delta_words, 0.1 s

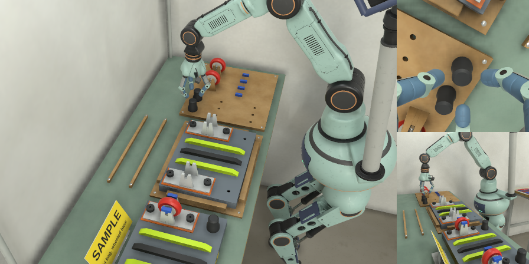R -12 973 1284, 0 100 0, -95 0 32, 46, tips 0 -31 146, 27 15 146, -27 15 146. Base. Camera 1074, 1 68 73, 100 -1 0

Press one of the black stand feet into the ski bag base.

R left 2 down 14 away 13 open 1t500500500i500500500m499500500 B500500500
